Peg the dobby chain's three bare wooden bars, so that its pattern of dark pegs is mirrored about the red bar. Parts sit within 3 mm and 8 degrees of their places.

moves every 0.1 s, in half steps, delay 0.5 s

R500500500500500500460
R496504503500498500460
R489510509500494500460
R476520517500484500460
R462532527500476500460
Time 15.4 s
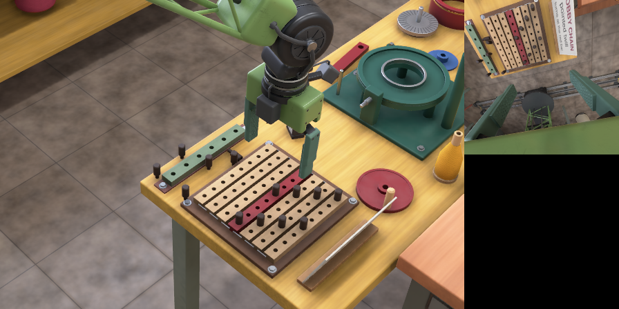C545 R530719472500600500572500431104e441596428

R453540534500470500469
R446546539500468500500
R444546541500466500500
R444546541500464500500
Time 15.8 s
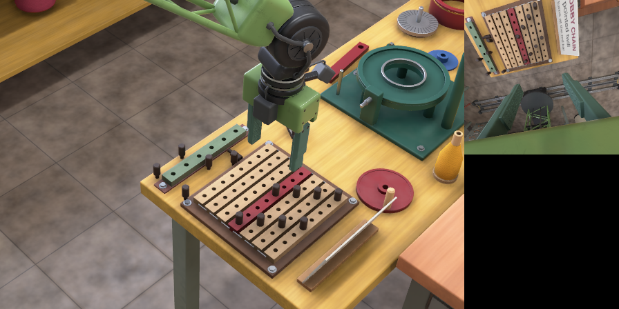C545 R528721473500600500575500433068e441596428

R447546537500464500500
R449546536500466500500
R455544533500466502500
R464542528500466502500
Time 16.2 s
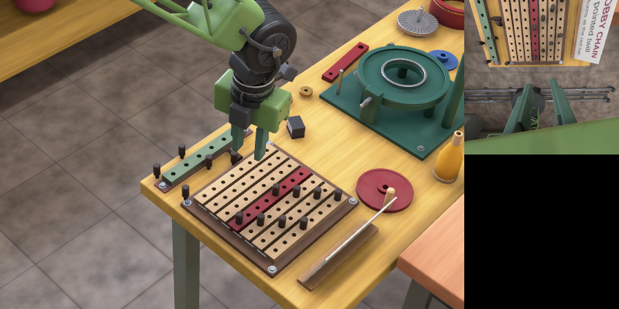C545 R517730481500600500588500453030e438596433

R464552528502474500500
R458568531
R458578529500498500500
R464578526
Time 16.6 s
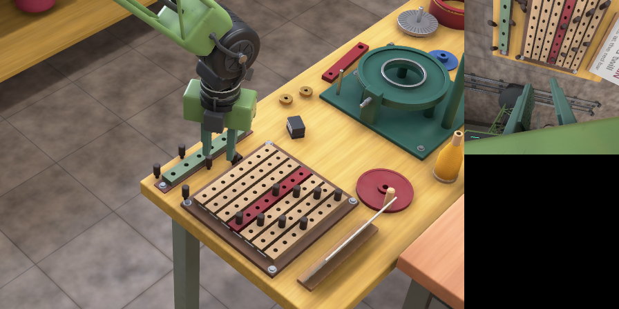C545 R505740489500600500598499478030e436597440

R476564517
R487544510
R494522503
R498508502
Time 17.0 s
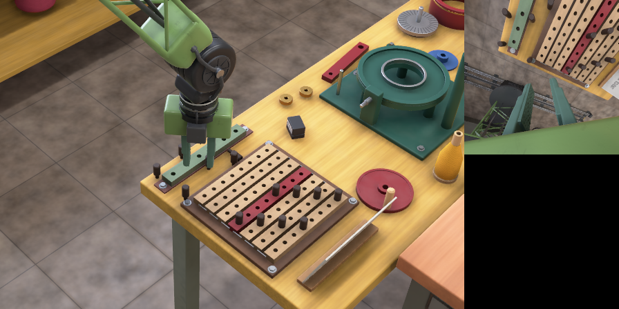C545 R497754495500600500600500493030e437601448

hold
hold
hold
hold
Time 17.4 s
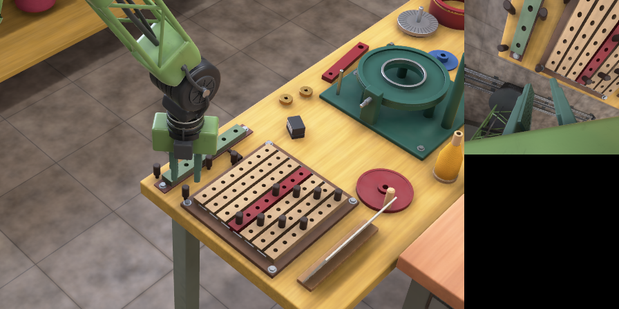C545 R492766499500600500600500493030e441607456

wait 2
R499510506500500500493
R498520512
R500532518
R500536518
R500540512
R499536504
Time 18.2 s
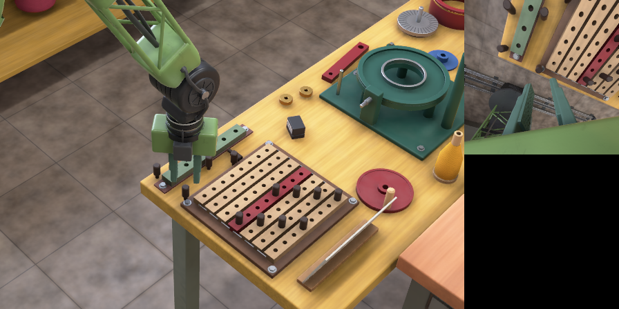C545 R492766499500600500600500493030e442608457

R500532500
R500524500
R500512500
R500504500
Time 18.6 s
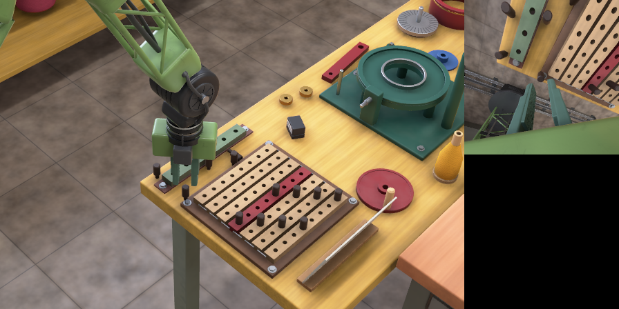C545 R492773502500600500600500493023e444612461

hold
R500500500500500500477
hold
hold
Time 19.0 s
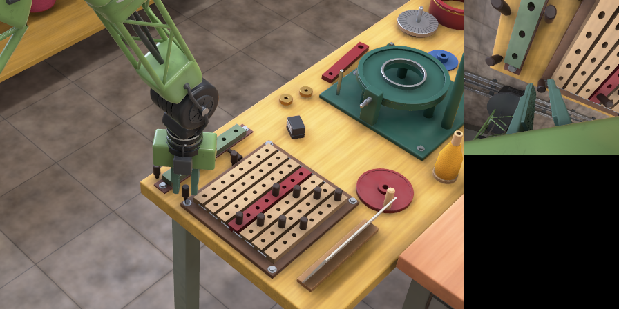C545 R491779503500600500600500493023e448616465

hold
hold
hold
hold
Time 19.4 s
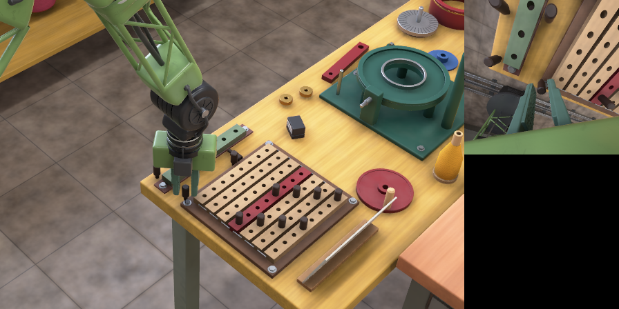C545 R491780503500600500600500493019e448616465

hold
R500488500
R500474500
R500452498
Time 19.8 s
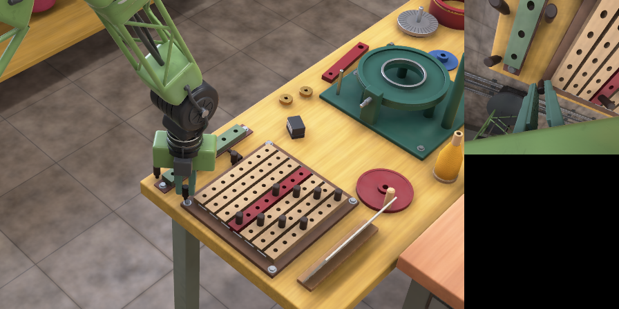C545 R491780503500600500600500493012e448616465

R504440499500498500500
R515448496500494500500
R531470492500488500500
R552488485500478500500
R569496481500470500500
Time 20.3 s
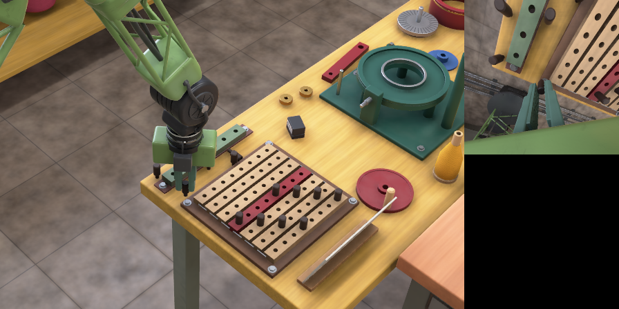C545 R491776503500600500600500493012e447615464

R577502480500468500500
R573502481500470500500
R554512485500478500500
R536522491500486500500
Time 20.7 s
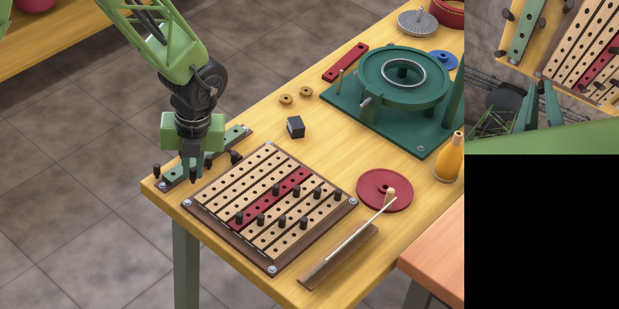C545 R496766501500600500600500500012e443610458

R517526494500492498500
R506526497
R502516500
R500504500
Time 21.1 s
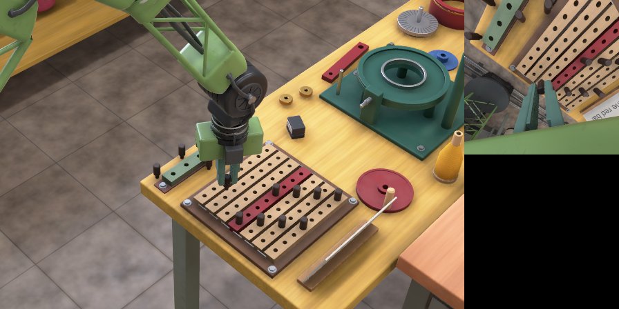C545 R513768497499600500597501525012e454615454

hold
hold
hold
hold
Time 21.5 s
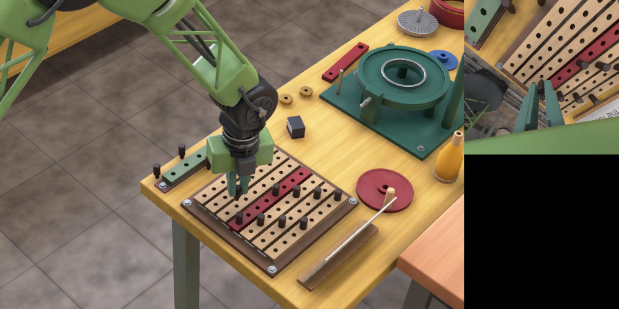C545 R516772496500600500596500528012e457618455

hold
R500510502
R500520502
R500524502
R500522500
R500520500
R500516500
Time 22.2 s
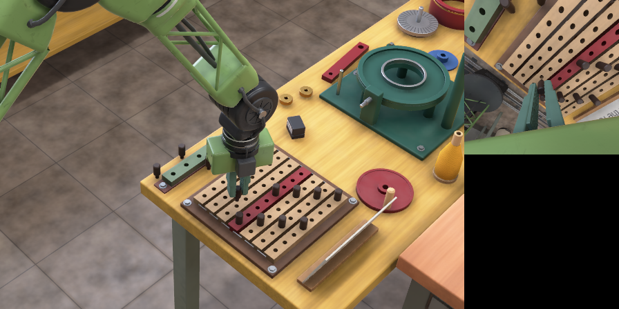C545 R516772496500600500596500528012e457618455

R500518500
R500520500
R500522500
R500526500
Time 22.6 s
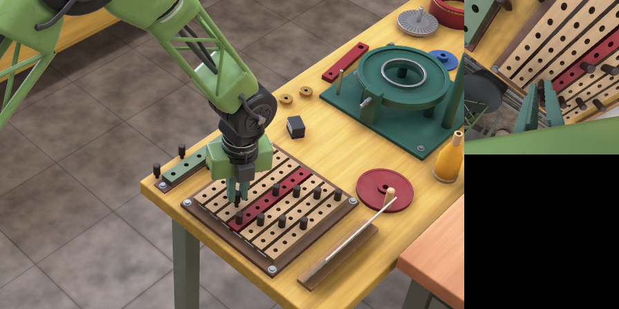C545 R516777496500600500596500528012e460620457

R500526500
R500528500
hold
hold
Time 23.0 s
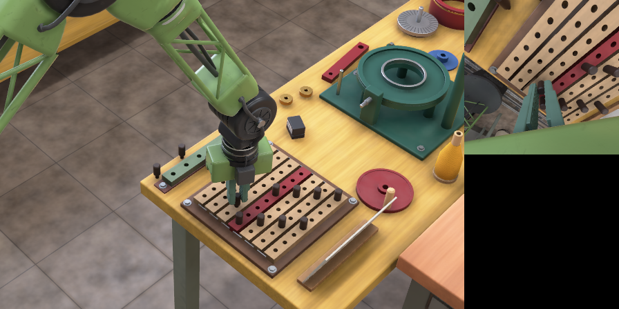C545 R516778496500600500596499528012e460621457

hold
R500510500
R500502500
R500498500
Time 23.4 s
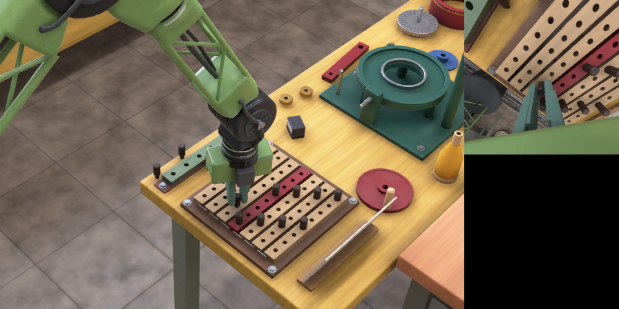C545 R516779496500600501596499528013e461622458

hold
hold
R500498500500500500510
hold
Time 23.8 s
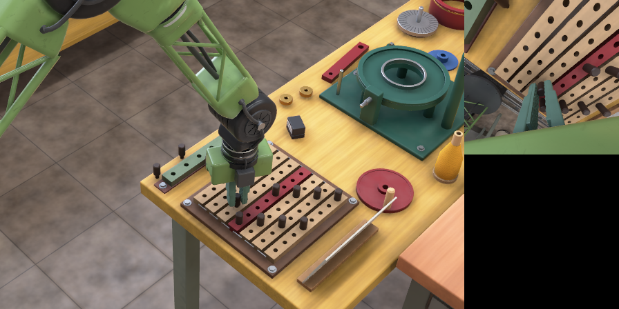C545 R516779496500600500596500528012e461622458

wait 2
R500494500
R500484500
R500476498
R500474498
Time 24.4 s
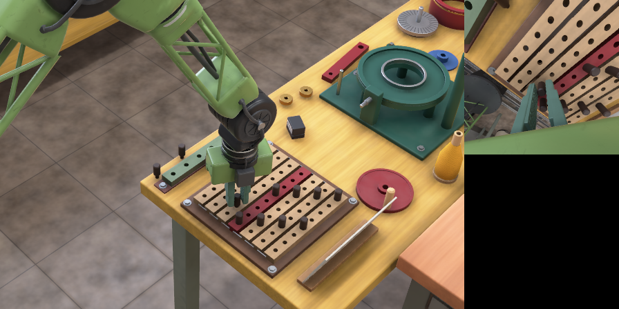C545 R516779496500600500596500528022e461622458

R500482498
R500492500
hold
R498500500500500500477
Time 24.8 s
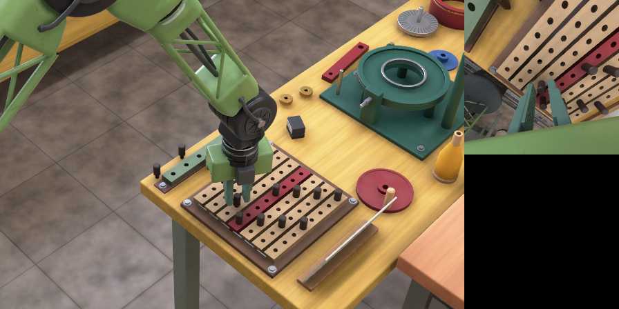C545 R516777496500600500596500528023e460621457

hold
R500500500
hold
hold
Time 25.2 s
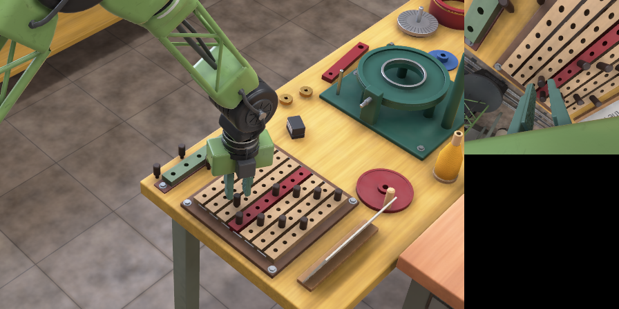C545 R516773496500600500596500528023e458618456

R500504500
R500510500
R500512500
R500512500
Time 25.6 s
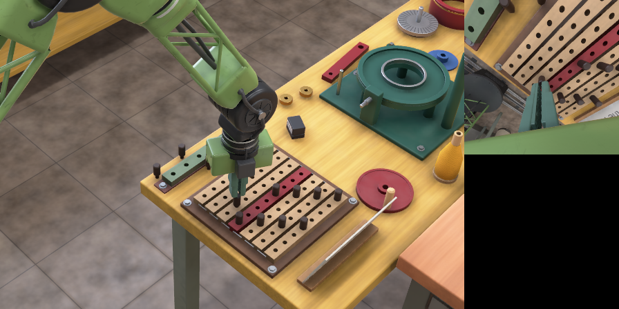C545 R516773496500600500596500528000e458618456

R500512500
R500512500
R500514500
R500516500
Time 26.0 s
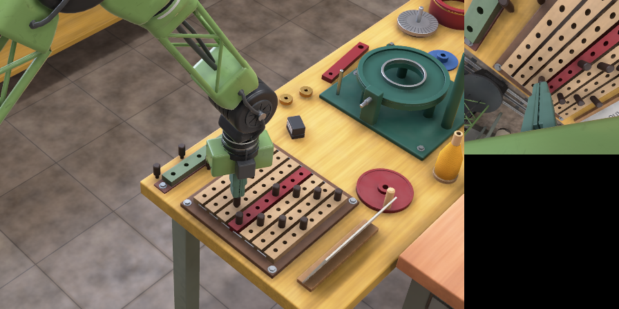C545 R516774496500600500596500528000e458619456

R500520500
R500522500
R500526500
R500528500
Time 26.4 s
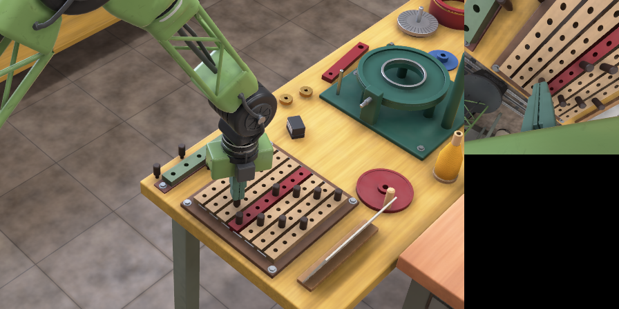C545 R516775496501600501596499528000e459620456

R500532500
R500534500
R500534500
R500534500
R500534500
hold
R500534500
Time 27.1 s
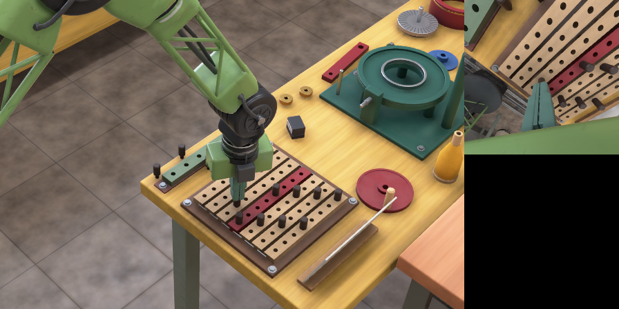C545 R516776496501600501596499528000e459620457

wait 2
R500522502498500502524
R500506502
R497482506
R492462511
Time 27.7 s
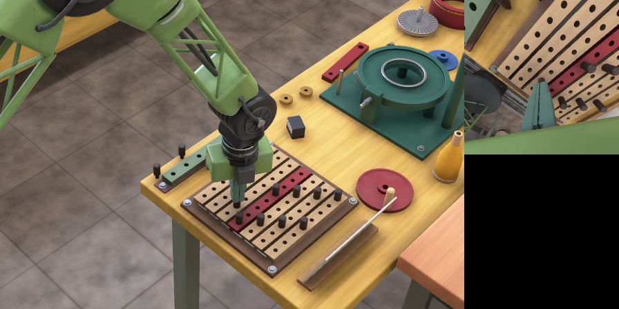C545 R516777496501600501596499528000e460621457

R483462522500492500500
R473478537500482500500
R458494557500474500500
R444498573500470500500
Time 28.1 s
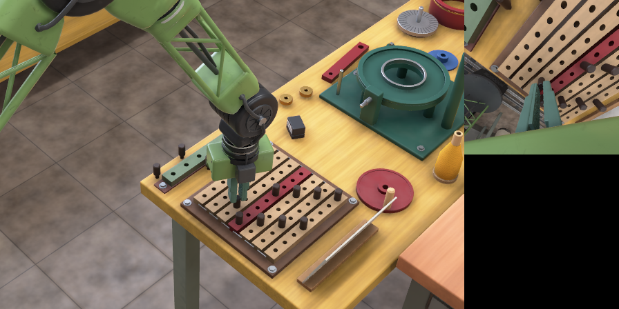C545 R516776496500600500596500528019e459620457

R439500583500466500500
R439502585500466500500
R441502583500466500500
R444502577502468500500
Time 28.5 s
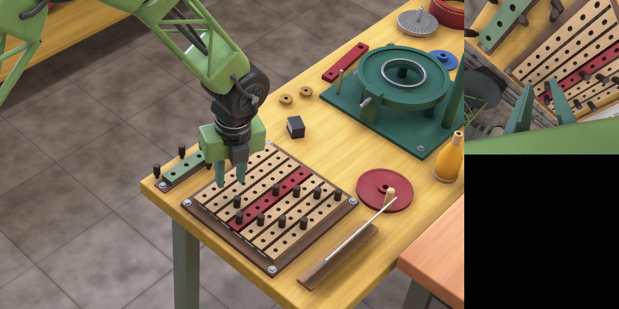C545 R511770503500600500593500537030e454617458

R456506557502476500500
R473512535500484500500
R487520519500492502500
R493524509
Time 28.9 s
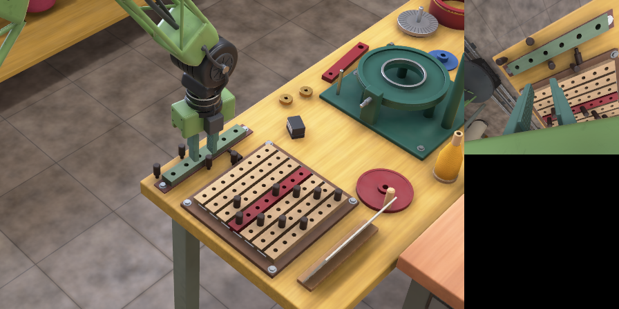C545 R496770523500600499579500562030e444617471

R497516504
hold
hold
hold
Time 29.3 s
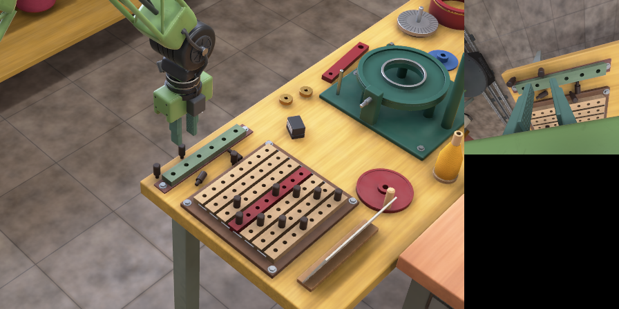C545 R489772532500600500570500572030e440619477

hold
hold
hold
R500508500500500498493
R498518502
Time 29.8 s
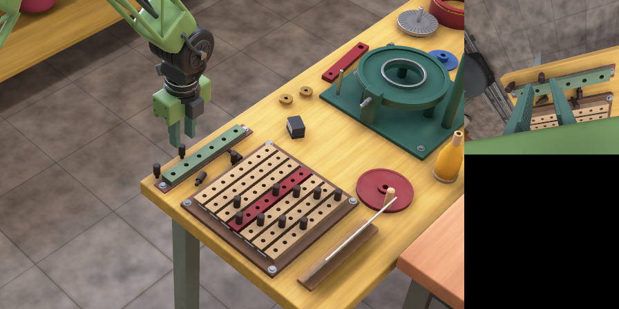C545 R489774533500600500570500572030e441621479

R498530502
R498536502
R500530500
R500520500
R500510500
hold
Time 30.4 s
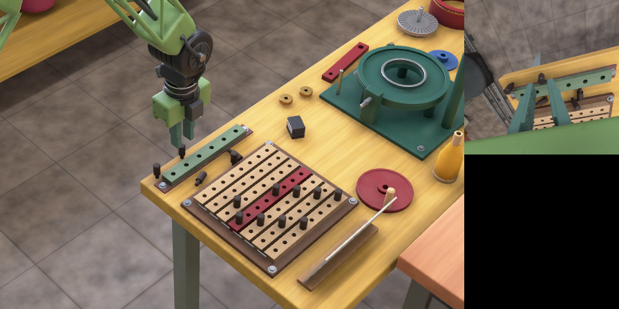C545 R489776533500600500570500572023e441622480

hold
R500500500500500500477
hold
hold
